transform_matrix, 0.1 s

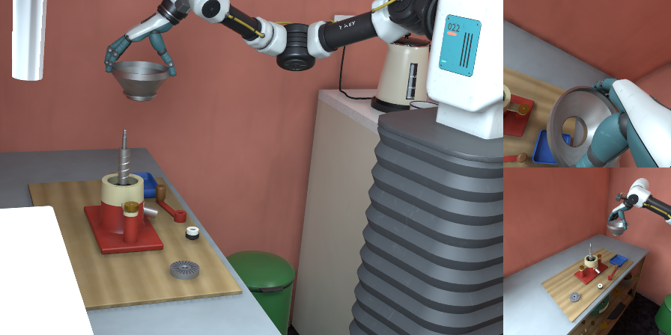R 475 -559 323, 0 0 -100, 87 -50 0, 96, tips 16 -25 117, 22 118 117, 4 119 119, -13 116 117, -28 108 100. Base. Camera 1273 968 714, -56 -76 -33, -82 57 8
matrix: 0.501 0.865 0.000 0.475 0.865 -0.501 0.004 -0.559 0.004 -0.002 -1.000 0.323; gripper: 0.096; thumb: 0.016 -0.025 0.117; index: 0.022 0.118 0.117; middle: 0.004 0.119 0.119; ring: -0.013 0.116 0.117; little: -0.028 0.108 0.100
base: 0.000 0.000 0.000

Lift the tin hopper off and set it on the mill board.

matrix: 0.515 0.857 0.002 0.497 0.857 -0.515 0.000 -0.563 0.001 0.002 -1.000 0.268; thumb: 0.011 -0.020 0.118; index: 0.020 0.107 0.122; middle: 0.005 0.108 0.121; ring: -0.011 0.106 0.120
